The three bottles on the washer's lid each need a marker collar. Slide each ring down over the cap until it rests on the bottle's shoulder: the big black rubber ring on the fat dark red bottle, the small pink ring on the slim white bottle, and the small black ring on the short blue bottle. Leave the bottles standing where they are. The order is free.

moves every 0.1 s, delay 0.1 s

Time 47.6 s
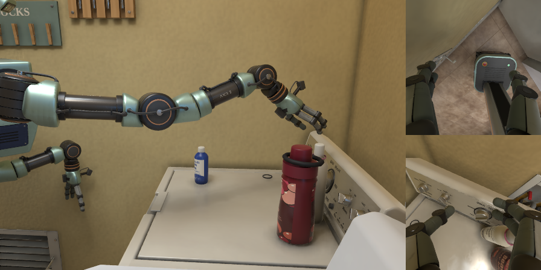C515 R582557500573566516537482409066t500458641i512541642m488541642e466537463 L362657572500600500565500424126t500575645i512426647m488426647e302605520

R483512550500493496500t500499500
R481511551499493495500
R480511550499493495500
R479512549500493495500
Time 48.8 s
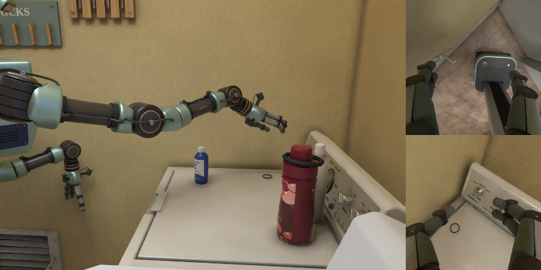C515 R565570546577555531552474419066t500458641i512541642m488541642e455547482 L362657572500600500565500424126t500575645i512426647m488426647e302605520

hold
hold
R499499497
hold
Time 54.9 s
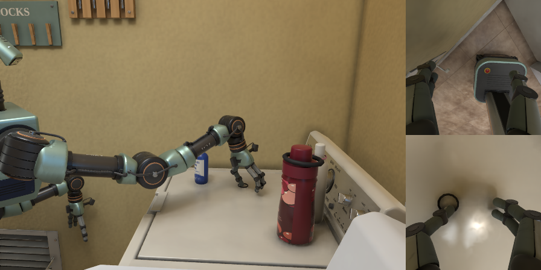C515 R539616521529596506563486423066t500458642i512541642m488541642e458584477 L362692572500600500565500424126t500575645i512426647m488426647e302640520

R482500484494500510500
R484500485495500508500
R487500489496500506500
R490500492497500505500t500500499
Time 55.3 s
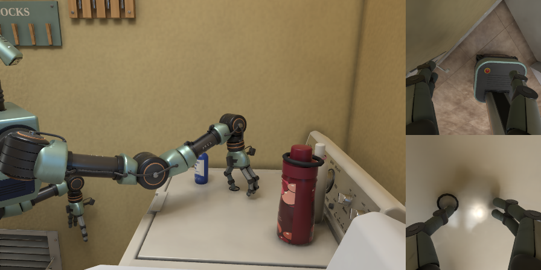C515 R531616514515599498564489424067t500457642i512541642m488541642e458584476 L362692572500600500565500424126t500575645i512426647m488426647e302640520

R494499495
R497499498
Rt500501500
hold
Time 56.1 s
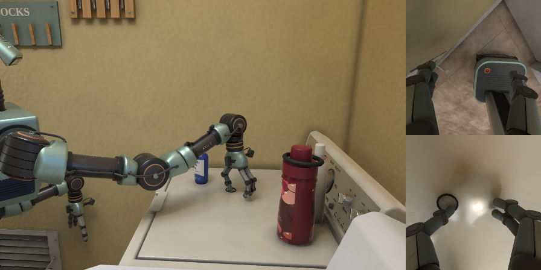C515 R529615512511599496565490425065t500458641i512541642m488540642e458583475 L362692572500600500565500424126t500575645i512426647m488426647e302640520

R497491503500493502500t500510491i500495496m500495496
R495493507501489503500t500505499i500500502m500500502
R493494511501486504500t500496502i500499496m500499496
R491495516501484504500t500497499i500497494
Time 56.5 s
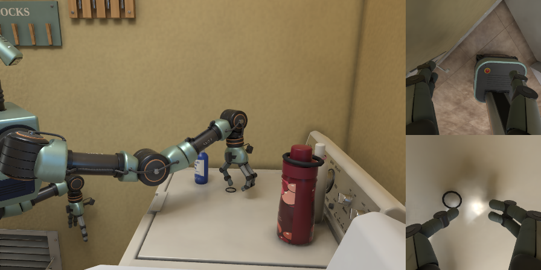C515 R528613513508600497572492431050t500467634i512534636m488534636e459581476 L362692572500600500565500424126t500575645i512426647m488426647e302640520

R490498519501484504500t500500495m500498495
R490500518501485504500t500504494i500498498m500499498
R492502513501487503500t500502498i500500499m500498499
R495502507501491502500t500502500i500499499m500497499
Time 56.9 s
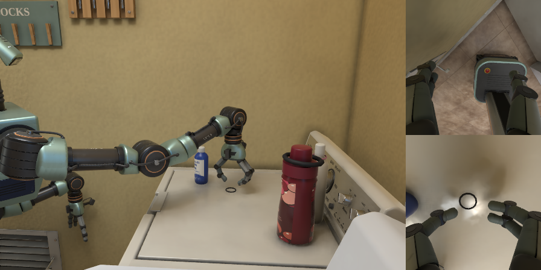C515 R525612521503600499586497448048t500466631i512531631m488531631e458575480 L362692572500600500565500424126t500575645i512426647m488426647e302640520

R497501503500494501500t500500501i500499500m500499500
R498500500500497501500t500502500i500498500m500499500
Rt500502499i500500501m500501501
Rt500501499i500499500m500499500
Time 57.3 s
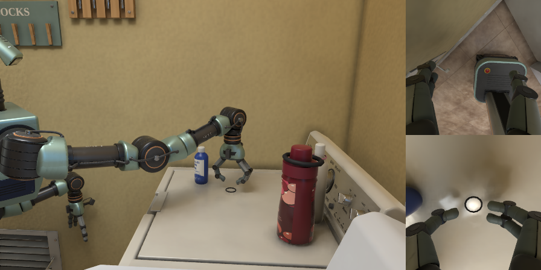C515 R524613523500600500590500457044t500468631i512529630m488529630e458572481 L362692572500600500565500424126t500575645i512426647m488426647e302640520

Rt500501499i500499500
Rt500500499i500501500m500501500
R498503498i500501500
R498507498
R498512498
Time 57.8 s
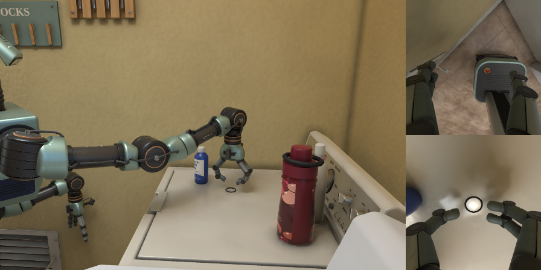C515 R524614523500600500590500457043t500469630i512530630m488529630e458573481 L362692572500600500565500424126t500575645i512426647m488426647e302640520

R498514498
R498513498
R499509499
hold
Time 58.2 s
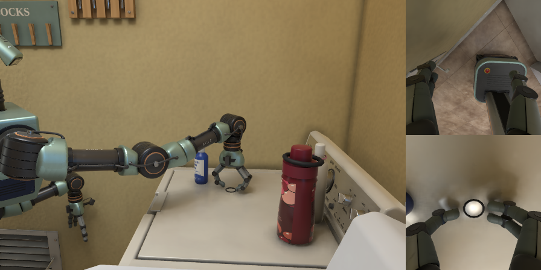C515 R523619522500600500590500457044t500469630i512530630m488530630e458577480 L362692572500600500565500424126t500575645i512426647m488426647e302640520

R498501499
hold
hold
hold
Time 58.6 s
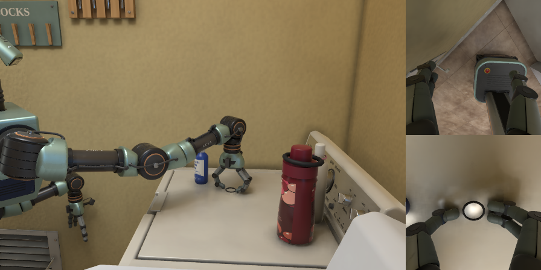C515 R523621522500600500590500457044t500469630i512530630m488530630e457578480 L362692572500600500565500424126t500575645i512426647m488426647e302640520

hold
R499500499
hold
R499500499
hold
R498501499t500505500i500496501m500496501
Rt500513500i500488500m500488500
hold
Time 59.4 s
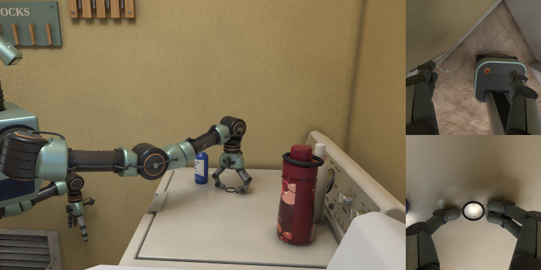C515 R523621522500600500590500457039t500471630i512528630m488528630e457578480 L362692572500600500565500424126t500575645i512426647m488426647e302640520

R499500500t500500499i500500499m500500499
Rt500500498i500501499m500500499
hold
R498500499t500502499i500498500m500498500
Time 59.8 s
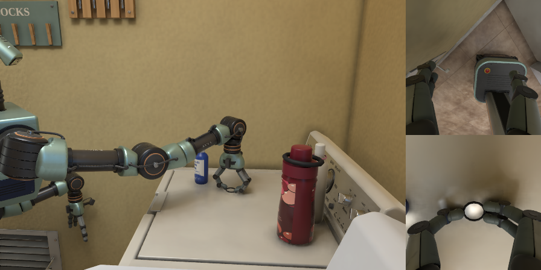C515 R524621522500600500590500457029t500477628i512523630m488523630e457578480 L362692572500600500565500424126t500575645i512426647m488426647e302640520

Rt500503500i500497500m500497500
hold
Rt500504499i500497499m500496499
hold
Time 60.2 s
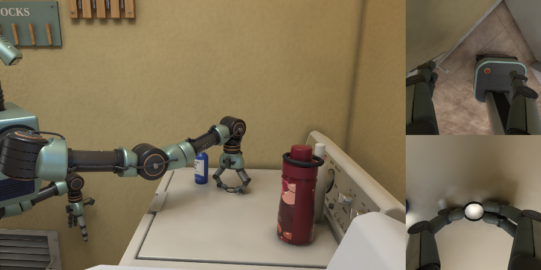C515 R523621522500600500590500457027t500478629i512522630m488523630e457578480 L362692572500600500565500424126t500575645i512426647m488426647e302640520

Rt500504498i500497499
Rt500503499i500498500
Rt500502499m500497500
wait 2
R499498499 L500497500
R499493499t500504498m500497499e500493500 L500492500e501493501
R499487499t500505498i500497499m500496499e500487500 L499486500e501487500
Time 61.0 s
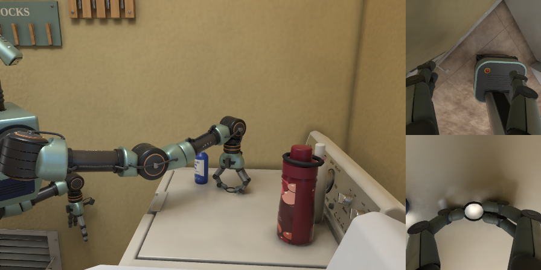C515 R523621522500600500590500457027t500477629i512521630m488522630e457578480 L362692572500600500565500424126t500575645i512426647m488426647e302640520

R499481499t500504499i500498499e500481500 L499482499e500481500
R498478499t500503499m500497499e500478500 L499479499e501480500
R498473500e500475501 L499475499e502479501
R499473500e500475501 L499474500e501479501
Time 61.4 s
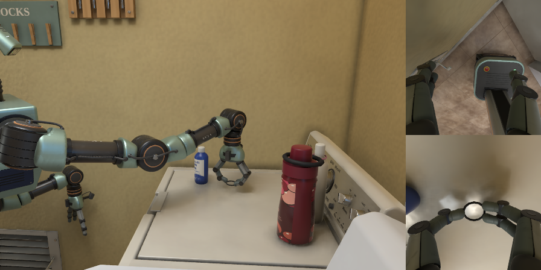C515 R523613522500600500590500457027t500478629i512521630m488522630e457572480 L362684572500600500565500424126t500575645i512426647m488426647e302633520

R499475499e500476501 L499476500e501479501
R498477499e500477500 L500477500e501479501
R498479499e500478500 L500479500e501479501
R499480499e500478500 L499479500e501479501
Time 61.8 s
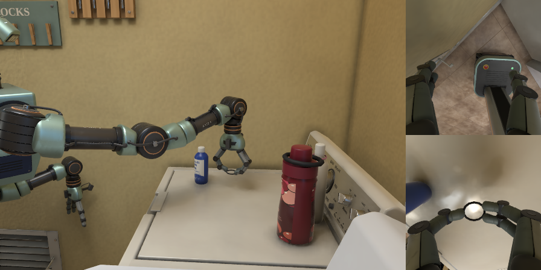C515 R523602522500600500590500457027t500478629i512521630m488522630e457560480 L362673572500600500565500424126t500575645i512426647m488426647e302622520

R499477499e500477500 L499478500e501479501
R499478499e500478500 L499479499e501480501
R498479500e500479500 L499479499e501480500
R498480500e500479500 L499480499e501479501
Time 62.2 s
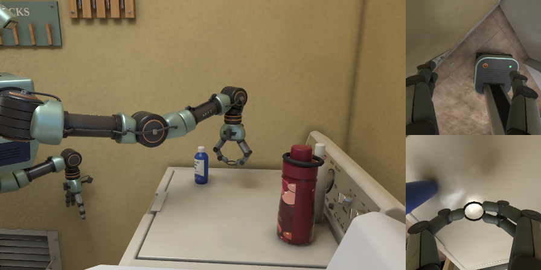C515 R523593522500600500590500457027t500478629i512521630m488522630e458551480 L362664572500600500565500424126t500575645i512426647m488426647e302614520

R498478499e500477500 L500478500e501479501
R499478499e500477500 L500479500e501479501
R499477499e500477500 L500478500e501479501
R498479499e500478500 L499480499e501479501
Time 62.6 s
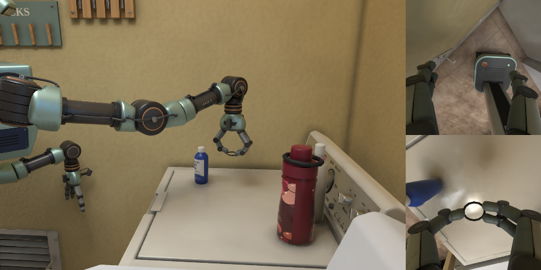C515 R524586522500600500590500457027t500478629i512521630m488522630e458545480 L362656572500600500565500424126t500575645i512426647m488426647e302607520

R498478499e500478500 L499479499e501479501
R498479499e500478500 L499479500e501479501
R499477500e500476500 L499477500e501478501
R499478499e500477500 L499478500e501479501
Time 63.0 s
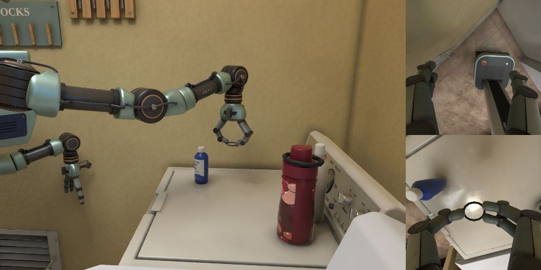C515 R523576522500600500590500457027t500478629i512521630m488522630e457534480 L362647572500600500565500424126t500575645i512426647m488426647e302596520

R499477499e500477500 L499479499e501479501
R498477499e500477500 L499478499e501479501
R498478499e500477501 L499478499e501479501
R498480499e500479500 L499481500e501479501
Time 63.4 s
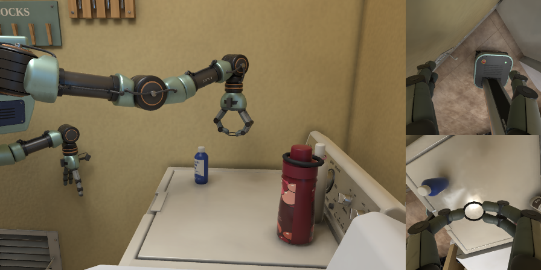C515 R523567522500600500590500457027t500478629i512521630m488522630e458525480 L362638572500600500565500424126t500575645i512426647m488426647e302587520

R498485499e500481500 L499486500e501479501
R499490500e500486500 L499490500e501485501
hold
hold
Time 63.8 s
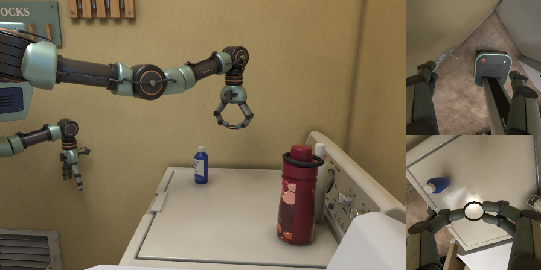C515 R523563522500600500590500457027t500478629i512521630m488522630e457520480 L362634572500600500565500424126t500575645i512426647m488426647e302581520

R499497499
R498497499
hold
hold
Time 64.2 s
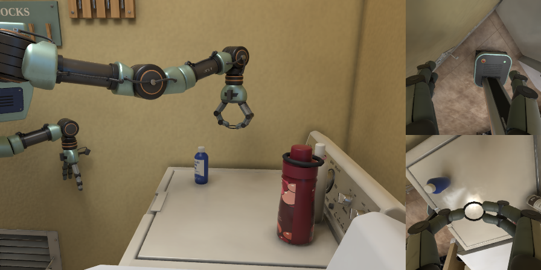C515 R524563522500600500590500457027t500478629i512521630m488522630e457520480 L362634572500600500565500424126t500575645i512426647m488426647e302581520

R497499500500498500500
R495500501500495500500
R493503503500490500500
R491505504500487500500
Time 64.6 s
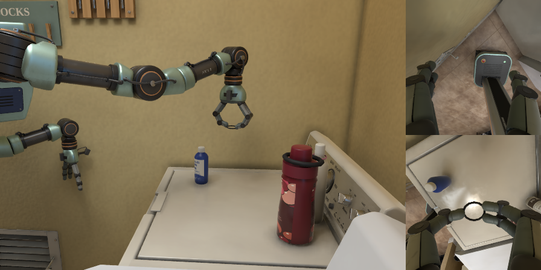C515 R523563523500600500592500461027t500478629i512521630m488522630e457521480 L362634572500600500565500424126t500575645i512426647m488426647e302581520

R489507506500484500500
R488508507500482500500
R488509507500481500500
R488509508501481500500
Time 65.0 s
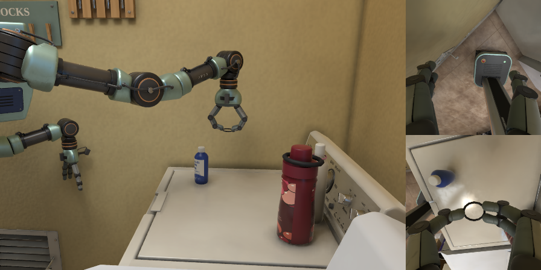C515 R519567526500600500599500484027t500478629i512521630m488522630e455525481 L362634572500600500565500424126t500575645i512426647m488426647e302581520

R488509508501481500500
R488509508500481500500
R488509507500481500500
R488509507500481500500
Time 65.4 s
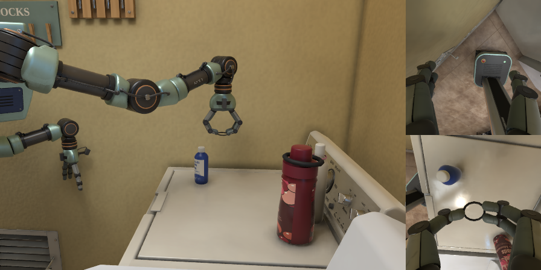C515 R514572530500600500599500515027t500478629i512521630m488522630e452531483 L362634572500600500565500424126t500575645i512426647m488426647e302581520

R488508507500481500500
R487507506500481500500
R486506505501481500500
R485507505501481500500
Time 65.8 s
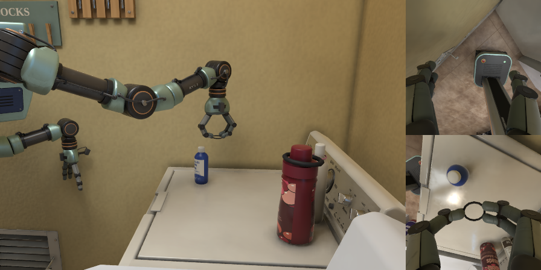C515 R509575533500600500591500542027t500478629i512521630m488522630e448536484 L362634572500600500565500424126t500575645i512426647m488426647e302581520

R486506504500481500500
R486506504500481500500
R486506504500482500500
R487506503500485500500
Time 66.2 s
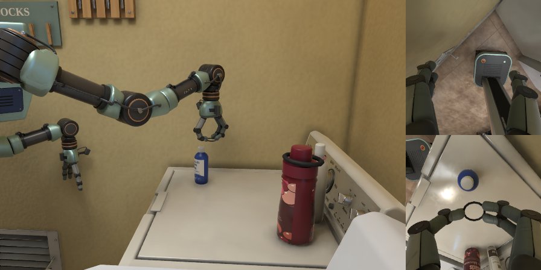C515 R504578534500600501578500562027t500478629i512521630m488522630e446539484 L362634572500600500565500424126t500575645i512426647m488426647e302581520

R491504501500489500500
R494503500500493500500
R497501500500497500500
hold
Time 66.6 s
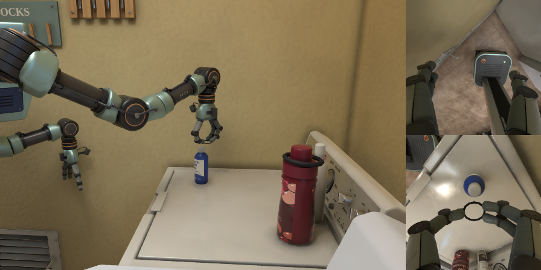C515 R501580535500600501568500573027t500478629i512521630m488522630e443543485 L362634572500600500565500424126t500575645i512426647m488426647e302581520

hold
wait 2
R495498503
R491499507
R489502511
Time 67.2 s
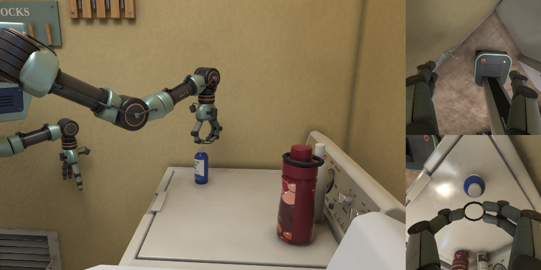C515 R501580536500600500569500573027t500478629i512521630m488522630e443543485 L362634572500600500565500424126t500575645i512426647m488426647e302581520

R489506511
R491508508
R495510503
R498509500
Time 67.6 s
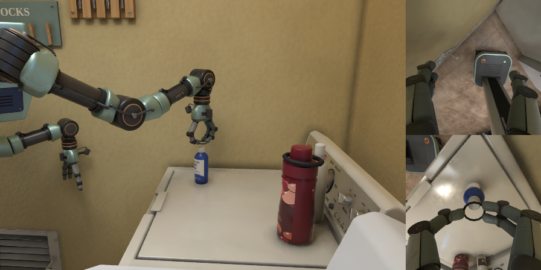C515 R497583540500600500568500573027t500478629i512521630m488522630e440543487 L362634572500600500565500424126t500575645i512426647m488426647e302581520

R499509499
R499509499500500499500
R499510499
R499510500
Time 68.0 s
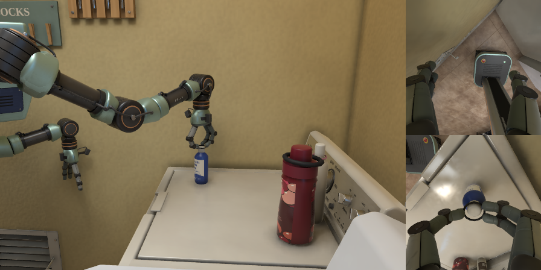C515 R496588541500600500569500573027t500478629i512521630m488522630e439545487 L362634572500600500565500424126t500575645i512426647m488426647e302581520

R499508499
R499505499
hold
hold
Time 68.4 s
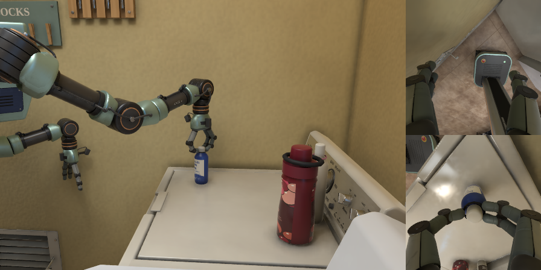C515 R496591541500600500569500573027t500478629i512521630m488522630e439545487 L362634572500600500565500424126t500575645i512426647m488426647e302581520

R499498499
hold
Rt500501500i500499500m500499500
Rt500499500i500501500m500501500
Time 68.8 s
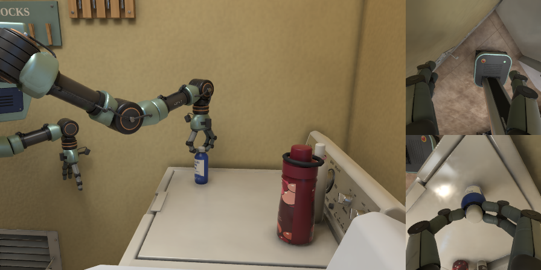C515 R496591541500600500569500573027t500478629i512521630m488522630e439546487 L362634572500600500565500424126t500575645i512426647m488426647e302581520

Rt500498500i500502500m500502500
Rt500496500i500504500m500504500
Rt500493500i500507500m500506500
hold
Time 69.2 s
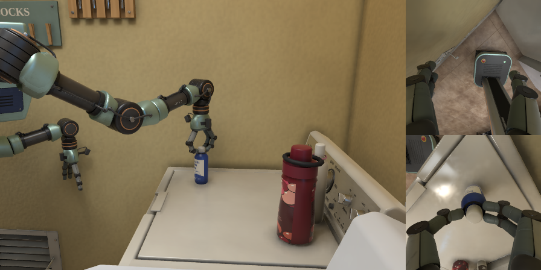C515 R496591541500600500569500573031t500476629i512523631m488524631e439546487 L362634572500600500565500424126t500575645i512426647m488426647e302581520

hold
hold
hold
R499498499
R499493499
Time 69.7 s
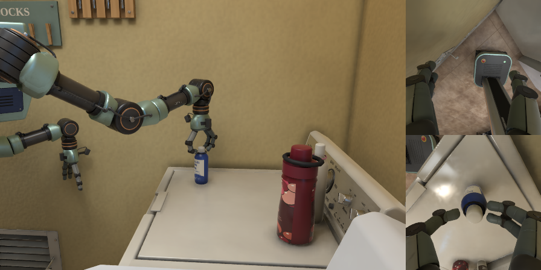C515 R496591541500600500569500573042t500470629i512529631m488529631e439546487 L362634572500600500565500424126t500575645i512426647m488426647e302581520

R499486499t500497500i500503500m500503500
R500479499t500494506i500511511m500511511
R501475497t500490512i500508511m500508511
R508476488t500491511
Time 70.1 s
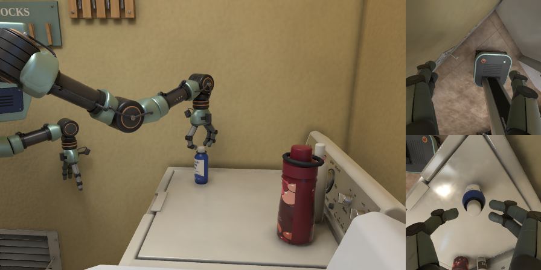C515 R497585541500600500569499573054t500465633i512536637m488536637e439544487 L362634572500600500565500424126t500575645i512426647m488426647e302581520

R517479478i500503503m500503503
R525484469t500496503 L500499499
R530487463t500499500m500502501
R532490461
